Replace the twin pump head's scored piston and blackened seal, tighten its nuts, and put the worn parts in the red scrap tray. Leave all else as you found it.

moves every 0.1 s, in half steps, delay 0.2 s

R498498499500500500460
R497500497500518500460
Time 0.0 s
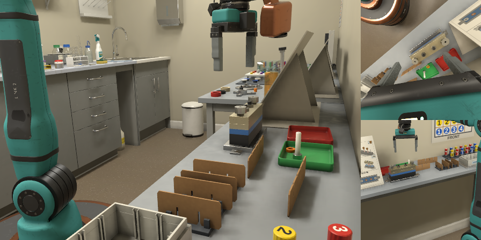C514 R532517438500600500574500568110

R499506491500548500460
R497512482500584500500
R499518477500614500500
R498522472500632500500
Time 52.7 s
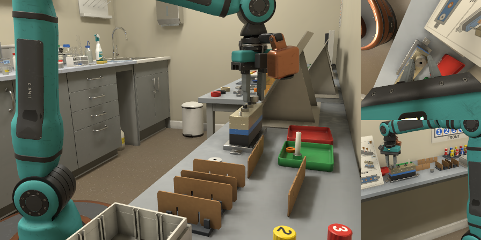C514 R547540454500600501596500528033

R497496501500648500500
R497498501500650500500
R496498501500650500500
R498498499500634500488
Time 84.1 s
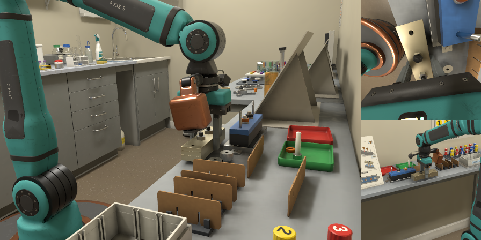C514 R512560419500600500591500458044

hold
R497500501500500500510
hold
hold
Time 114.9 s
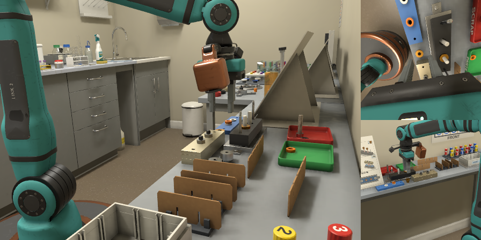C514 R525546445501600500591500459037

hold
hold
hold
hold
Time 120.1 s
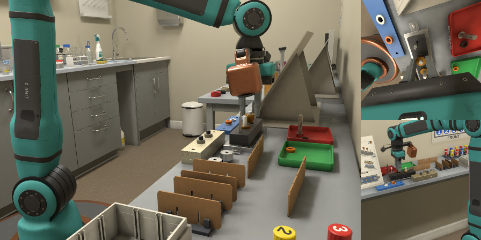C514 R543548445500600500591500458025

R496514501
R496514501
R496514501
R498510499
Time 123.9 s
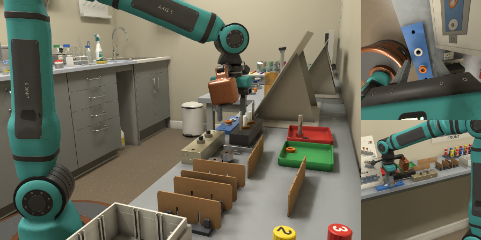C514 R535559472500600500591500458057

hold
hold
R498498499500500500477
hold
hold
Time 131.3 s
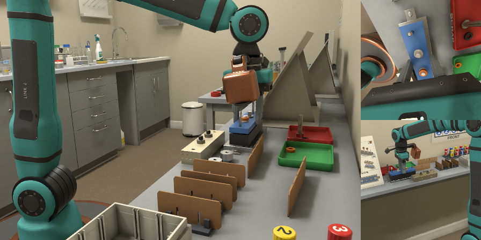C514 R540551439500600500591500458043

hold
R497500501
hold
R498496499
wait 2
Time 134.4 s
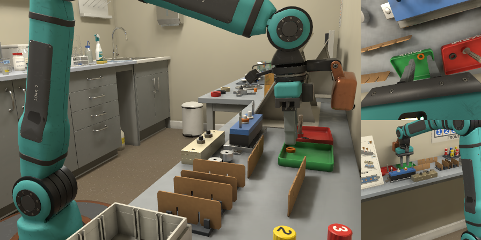C514 R559555412507600497542500591031

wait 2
R498498499
R498502499
R498508499
R497512501
R499514502
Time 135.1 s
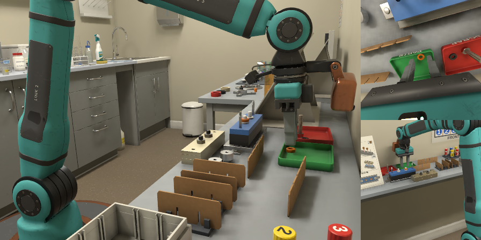C514 R559555412507600497542500591031

R499514502
R498514499
R498514499
R498512499
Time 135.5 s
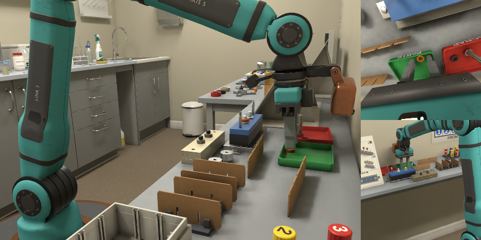C514 R559558413507600497542500591031

R497508501
hold
hold
hold
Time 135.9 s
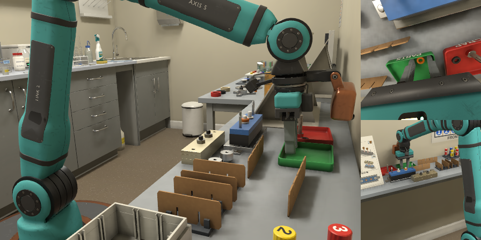C514 R559560412507600497542500591031

R498498499500498500482
hold
hold
R498496499500500500500
R498492499
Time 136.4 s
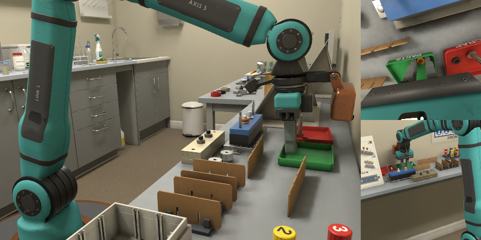C514 R559560412506600497542500591019

R498472499
R497446501500502500500
R493418508500510500500
R488402519500524500500
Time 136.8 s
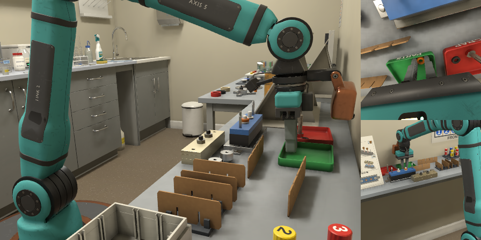C514 R559559412506600497542500591019

R477412541500556500500
R466432563500590500500
R458454581500614500500
R453466590500628500500
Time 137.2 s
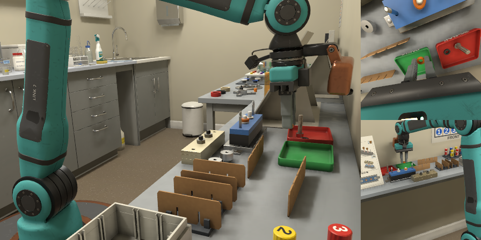C514 R557546416506600496556500583019

R452470594499632502500
R450472593499632502500
R450474593500632500500
R452478592500630500500
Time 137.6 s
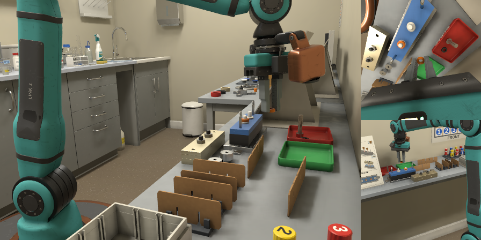C514 R550540429502600493595500531019

R460498574500604500500
R474524549500568500500
R487534523502534501500
R493526508
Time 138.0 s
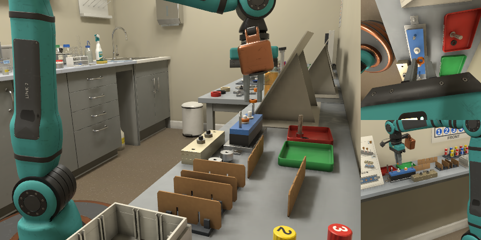C514 R544538442498600493595499467019

hold
R496502501500502500500
hold
hold
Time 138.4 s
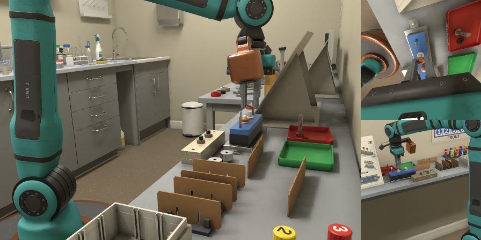C514 R543542444497600494591500458019

hold
R498500499
R499504502
R499508502
R497510501
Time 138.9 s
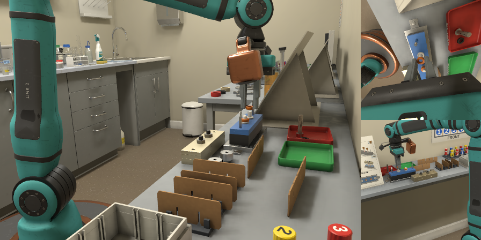C514 R543543444497600494591500458019

R498510499
R498510499
R498512499
R498512499
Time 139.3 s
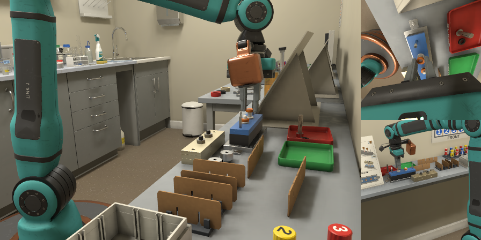C514 R543544444497600494591500458019

R497512501
R497510501
R497508501
hold
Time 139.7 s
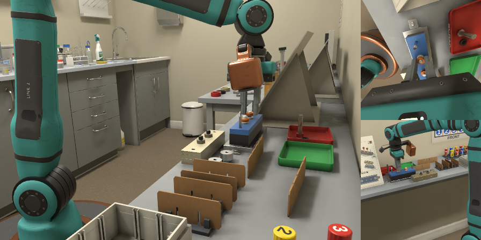C514 R543547444497600494591500458019

hold
hold
R496498499500500500510
R496498499500500500509
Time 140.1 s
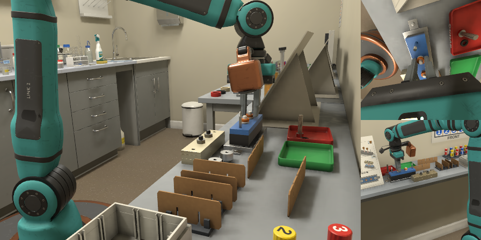C514 R543548444497600494591500458019

hold
hold
R497490501
R497470501
R493450496
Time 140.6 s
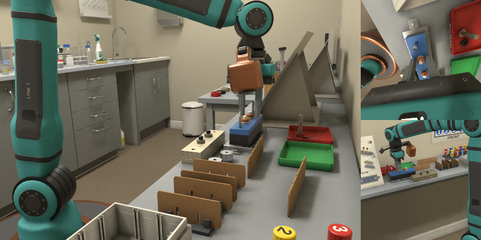C514 R543548444497600494591500458028

R476434482501500498500
R456432465503500499530
R431448447505500497500
R412470433505500497500
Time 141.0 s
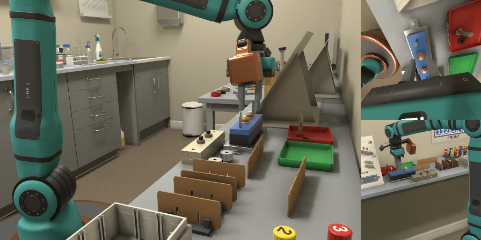C514 R542542444497600494591500458028

R400488423505500497500
R395494419505500497500
R393496419505500497500
R400504425505500497500
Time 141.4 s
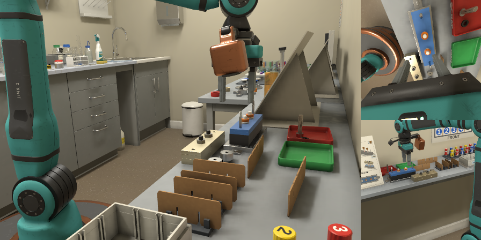C514 R531536434498600496591500458058

R420526440
R444548457503500499500
R468562475
R485558489
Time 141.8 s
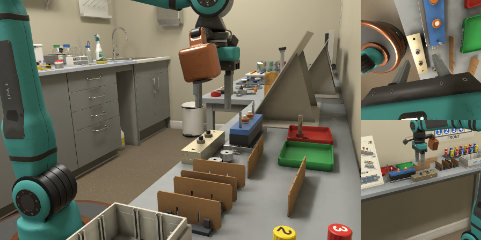C514 R516537422500600499591500458058

R493540496
hold
hold
hold
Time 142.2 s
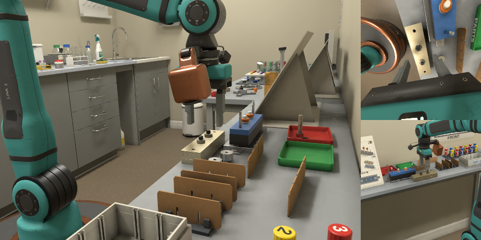C514 R512546419500600500591500458058

hold
R497516501
R497534503
R497554503
R497562501
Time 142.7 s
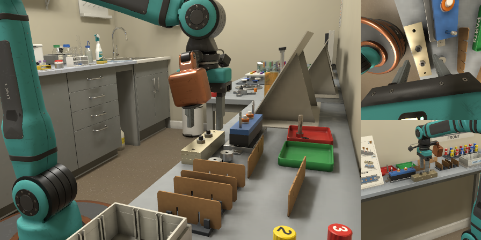C514 R512548419500600500591500458058

R499560502
R498550499
R497534501
hold
